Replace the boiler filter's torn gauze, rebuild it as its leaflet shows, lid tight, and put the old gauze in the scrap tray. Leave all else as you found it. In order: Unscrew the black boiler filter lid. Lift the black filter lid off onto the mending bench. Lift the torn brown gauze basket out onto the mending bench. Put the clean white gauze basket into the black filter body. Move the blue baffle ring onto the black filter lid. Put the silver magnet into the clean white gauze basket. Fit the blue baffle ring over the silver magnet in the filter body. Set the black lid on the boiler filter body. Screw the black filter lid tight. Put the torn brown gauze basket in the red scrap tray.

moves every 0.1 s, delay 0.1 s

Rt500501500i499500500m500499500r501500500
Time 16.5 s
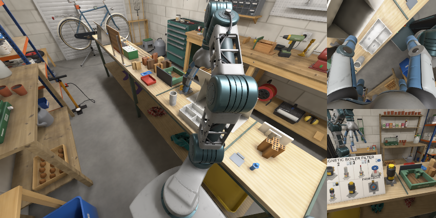C545 R545586377500600500417500444160t500407658i593500658m500593658r407500658e543553312

R500499500t500512500i488500500m500488500r512500500
R500497500
R500497500t500511499i489500499m500489499r511500499
R500498500t500511499i490500499m500490499r510500499
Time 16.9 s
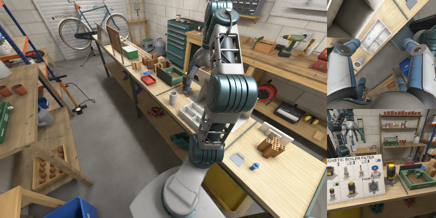C545 R545585377500600500417500444146t500418658i583500658m500583658r417500658e543553313

Rt500512500i489500500m500489500r511500500
Rt500512500i488500500m500488500r512500500
Rt500513500i488500500m500488500r512500500
Rt500512500i488500500m500488500r512500500
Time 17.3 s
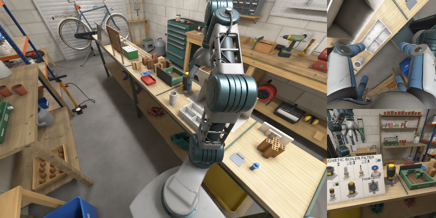C545 R545585377500600500417500444119t500432657i570500658m500570658r430500658e543553313

R500497500t500512500i488500500m500488500r512500500e500497500
R500489500t500512500i488500500m500488500r512500500e500489500
R500481500t500512500i488500500m500488500r512500500e500481500
R500476500t500512500i488500500m500488500r512500500e500478501
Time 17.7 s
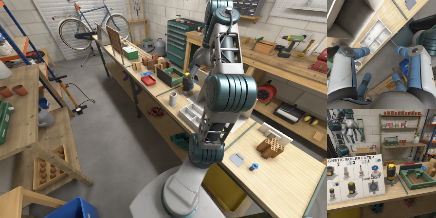C545 R545584377500600500417500444089t500448657i556500658m500556658r444500658e543554313

R500475500t500506500i488500500m500488500r512500500e500478501
R500479500t500505500i490500500m500490500r510500500e500478500
R499486500t500504500i495500500m500495500r505500500e500481498
Rt500502499i497500499m500497499r503500499
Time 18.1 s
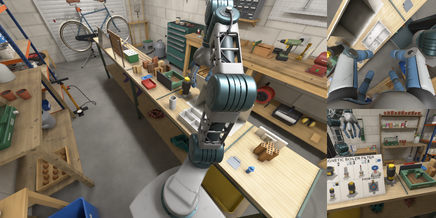C545 R545584377500600500417500444067t500457657i543500658m500543658r457500658e543554313

R500499500t500507499i491500498m500491498r509500498
Rt500501500i497500500m500497500r503500500
Rt500504500i493500499m500493499r507500499
Rt500497501i503500501m500503501r497500501
